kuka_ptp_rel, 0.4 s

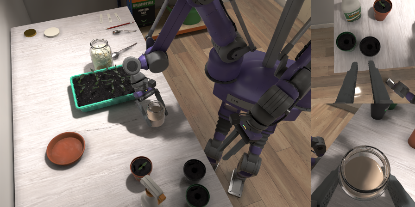R joints 48 28 151 43 101 69, 293 -339 65, 27 60 -75, 91 -42 -1, 77. L joints -22 1 119 10 58 152, 410 -46 188, 33 -33 -88, -71 -70 0, 23. Torso joints 291. Camera 912 -49 976, -58 -28 -77, -43 90 0

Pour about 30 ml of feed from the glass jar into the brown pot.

R: PTP_REL {A1 -7.78, A2 -0.19, A3 -12.46, A4 -6.59, A5 -8.83, A6 7.90}
R: GRIP(67.1)
L: PTP_REL {A1 0.03, A2 -0.10, A3 -0.01, A4 0.03, A5 -0.03, A6 -0.04}
